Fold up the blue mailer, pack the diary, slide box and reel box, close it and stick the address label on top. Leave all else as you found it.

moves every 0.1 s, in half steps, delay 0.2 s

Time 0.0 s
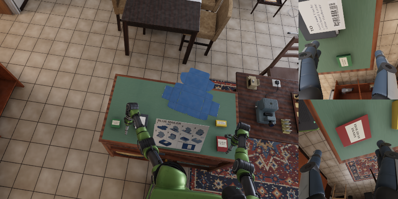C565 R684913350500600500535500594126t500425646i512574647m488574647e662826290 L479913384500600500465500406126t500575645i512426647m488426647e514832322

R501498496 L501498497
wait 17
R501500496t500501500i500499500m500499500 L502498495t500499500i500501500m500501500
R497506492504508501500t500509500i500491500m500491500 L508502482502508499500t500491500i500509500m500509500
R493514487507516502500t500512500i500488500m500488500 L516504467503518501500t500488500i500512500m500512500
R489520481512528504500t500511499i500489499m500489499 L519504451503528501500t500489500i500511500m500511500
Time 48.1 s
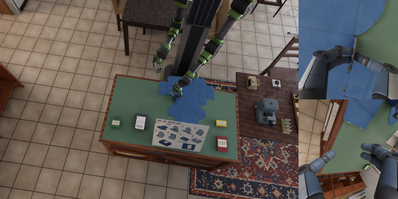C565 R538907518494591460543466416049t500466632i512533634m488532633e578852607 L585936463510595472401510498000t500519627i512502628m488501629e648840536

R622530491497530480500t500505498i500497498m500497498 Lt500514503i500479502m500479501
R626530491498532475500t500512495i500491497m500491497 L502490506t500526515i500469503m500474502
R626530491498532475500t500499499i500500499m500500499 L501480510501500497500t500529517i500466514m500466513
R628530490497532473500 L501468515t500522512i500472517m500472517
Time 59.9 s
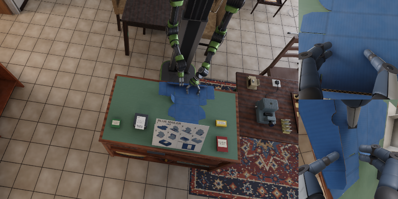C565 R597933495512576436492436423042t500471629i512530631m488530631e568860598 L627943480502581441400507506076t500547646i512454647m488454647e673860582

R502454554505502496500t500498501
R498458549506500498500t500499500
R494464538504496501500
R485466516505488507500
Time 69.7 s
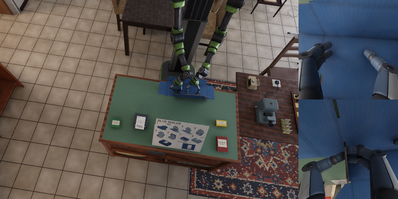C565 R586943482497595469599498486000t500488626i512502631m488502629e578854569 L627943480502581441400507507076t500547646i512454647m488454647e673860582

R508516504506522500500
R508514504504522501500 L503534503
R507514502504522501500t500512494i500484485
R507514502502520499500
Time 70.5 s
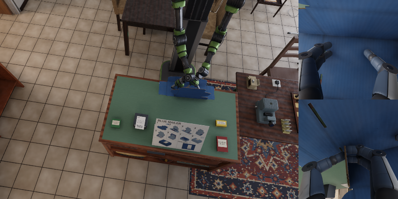C565 R589945482492596472593497464000t500488627i512502630m488502629e582850561 L627943480501581441400507507076t500547646i512454647m488454647e673860582

R506510500496518495500
R506518500496516495500
R506526500498512494500
R504534501t500511495i500484484m500488493 Lt500498501
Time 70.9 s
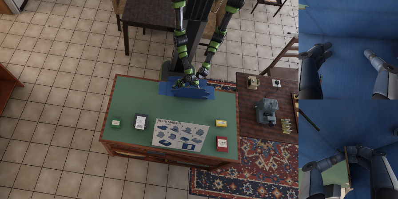C565 R590945481491595469589493455000t500488626i512502630m488502629e583849559 L627943480502581441400507507076t500547645i512454647m488454646e673860582

R500538500 Lm500510502
R498532501
Rt500514491i500487492
hold
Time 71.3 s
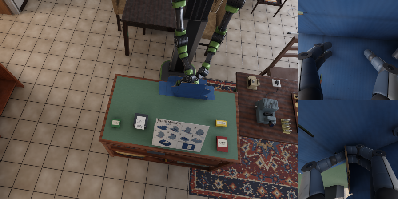C565 R591948481491594468587491451000t500488625i512502629m488501628e584848557 L627943480502581441400507507076t500547645i512454647m488454646e673859582

Lm500510501
hold
hold
L515518501
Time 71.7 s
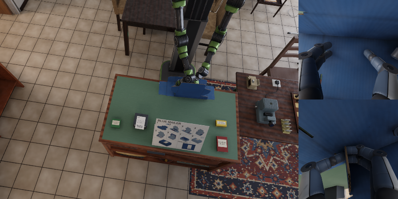C565 R591948481492594468587491451000t500488624i512502628m488501628e584847556 L627943480502581441400507507076t500547645i512454647m488454647e673859582

L530500500
L551482499
L566462500m500503500
Rt500513495i500488495 L585450506503504501500t500501500m500496500
L598448520504510499500m500492499
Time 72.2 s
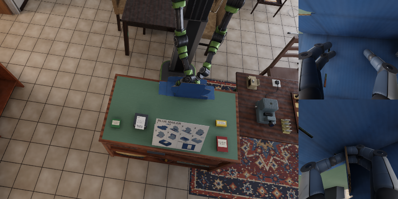C565 R591948481492595469587491451000t500488623i512502627m488501628e584848557 L632942480502582443401507507070t500546646i512454647m488463648e675860586

L596444536507520495500m500492499
L583434549510526492500
L551428565514534491500m500497500
L522426579517538488500
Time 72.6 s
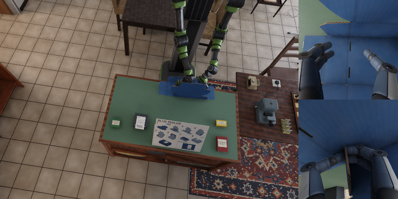C565 R591948481492595469587491451000t500488623i512502627m488501628e584848557 L646933483499583444401507513074t500547646i512454647m488457647e677860593

L495436593517542490500
L482448604517544490500
L476464611518546491500
L476480612518546491500
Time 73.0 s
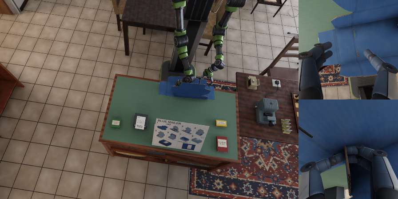C565 R591948481492595469587491451000t500488623i512502627m488501628e584848557 L651920499491588453408511537076t500547646i512454647m488454647e678859604

L483498612517546494500
L490512608517546494500
L500530600516546497500
L510548588516546497500
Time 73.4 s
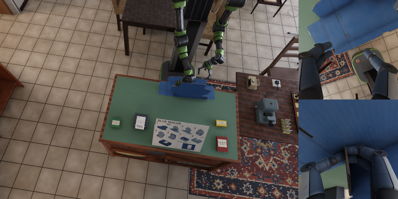C565 R591948481492595469587491451000t500488623i512502627m488501628e584848557 L648916519484592465422510561076t500547646i512454647m488454647e679858613

L524574566515544499500
L531592540513542500500
L535602502510534499500
L532598471508526497500
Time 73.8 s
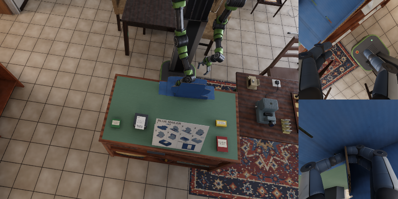C565 R591948481492595469587491451000t500488623i512502627m488501628e584848557 L649923532478595476439506579076t500547646i512454647m488454647e679857616

L524576449504516499500
L516550439
L510518433499504498500
L502496429499504498500
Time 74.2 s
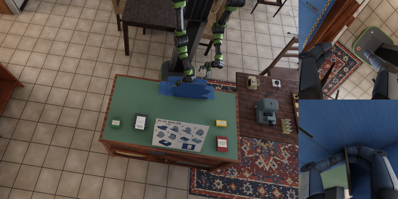C565 R591948481492595469587491451000t500488623i512502627m488501628e584848557 L655941530475596485454502589076t500547646i512454647m488454647e677860602

L491480422497506499500
L476474421497508499500
L457474428497510499500
L441480440497512497500i500499500
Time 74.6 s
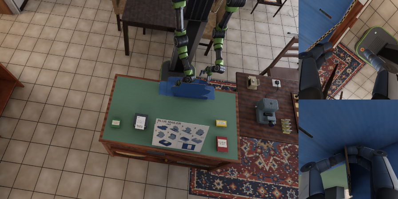C565 R591948481492595469587491451000t500488623i512502627m488501628e584848557 L656941519475596484456503590075t500547646i512455647m488454647e677860594

L427486462497514497500
L418494485495514498500i500498500
L417502512495512498500
L423508534496510499500
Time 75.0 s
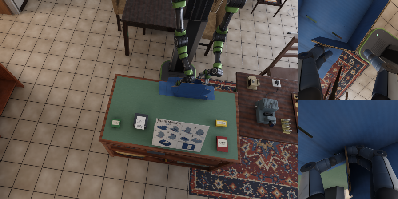C565 R591948481492595469587491451000t500488623i512502627m488501628e584848557 L647937509475596484462505592075t500547646i512455647m488454647e676860584

L440512545497508499500
L457514545498506501500
L477512531500504500500
Li500502500
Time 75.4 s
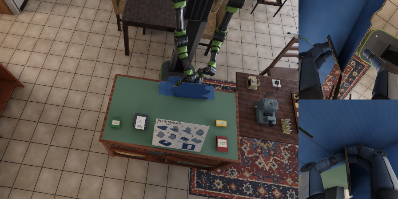C565 R591948481492595469587491451000t500488623i512502627m488501628e584848557 L634937513476596483468509594077t500547646i512452647m488454647e675860585

hold
Lm500502500
hold
hold
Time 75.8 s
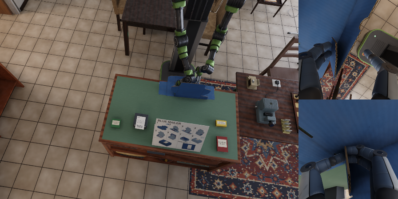C565 R591948481492595469587491451000t500488623i512502627m488501628e584848557 L631939517476595483470509595077t500547646i512454647m488453647e676860588

Lm500503500
hold
L498504494
hold
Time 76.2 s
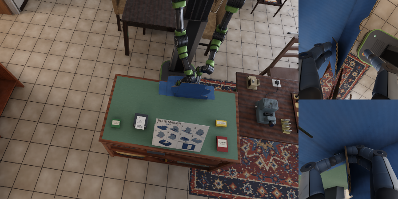C565 R591948481492595469587491451000t500488623i512502627m488501628e584848557 L631939517475595483470509595076t500547646i512454647m488453647e676860588

Lm500503500
hold
hold
hold
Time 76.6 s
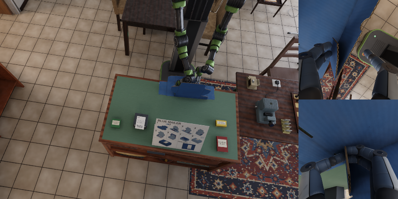C565 R591948481492595469587491451000t500488623i512502627m488501628e584848557 L631939517475595483470509595076t500547646i512454647m488454647e676860588

L499498492494506500500
L500492487489512498500
L501488480482518498500
L503484478480520497500
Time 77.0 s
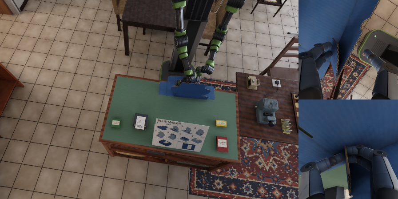C565 R591948481492595469587491451000t500488623i512502627m488501628e584848557 L631939516475595482471511595076t500547646i512454647m488455647e676860588

L504484475478522497500m500499500
L504482475477522495500
L503482473477522495500
L501482474477522495500
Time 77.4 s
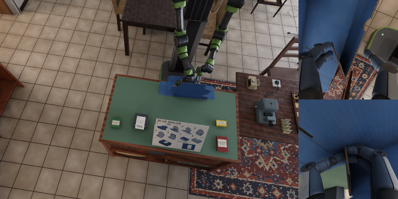C565 R591948481492595469587491451000t500488623i512502627m488501628e584848557 L632935512474592472485524596075t500547646i512454647m488455647e676860590

L504482475478522497500
L506482475478524497500
L513474466479524495500
L521464458480524492500
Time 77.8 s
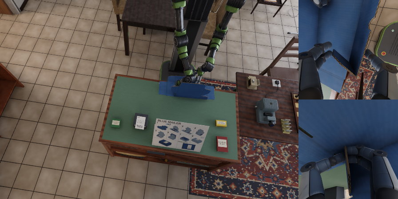C565 R591948481492595469587491451000t500488623i512502627m488501628e584848557 L632932509472589465497536593076t500547646i512454647m488454647e677860591

L530448466487520492500t500500499
L537436478490518491500
L547432488490522489500
L555438489489526487500t500498500
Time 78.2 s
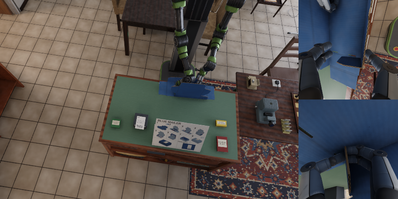C565 R591948481492595469587491451000t500488623i512502627m488501628e584848557 L636925503470586459510545588077t500548646i512454647m488454647e677860591

L559452487486532484500
L557466486485536482500
L550478486484538480500
L546484486484538480500
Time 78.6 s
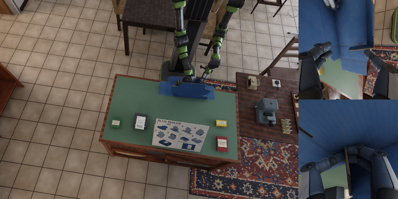C565 R591948481492595469587491451000t500488623i512502627m488501628e584848557 L647914501470585458531551580076t500547645i512454647m488454647e678860594

L540490486484538478500
L537492485484538478500
L531496487484538478500t500501500
L529498485484540480500
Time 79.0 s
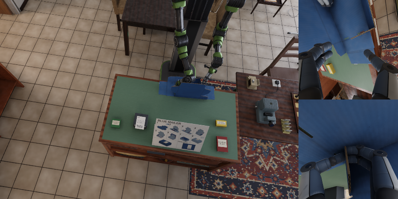C565 R591948481492595469587491451000t500488623i512502627m488501628e584848557 L653912500470585457552553567075t500547645i512454647m488454647e678860595

L526498482484540480500
L525498481483538481500
L522500477483538481500
L519500476484538478500
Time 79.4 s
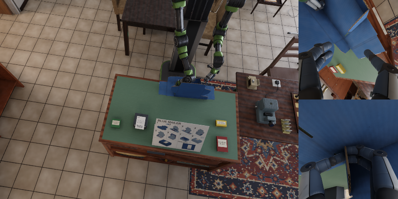C565 R591948481492595469587491451000t500488623i512502627m488501628e584848557 L659911497469584456572551547076t500547645i512454647m488454647e678860597

L516500473484540478500
L513502470484540480500
L512502468484540480500
L509502465484538480500
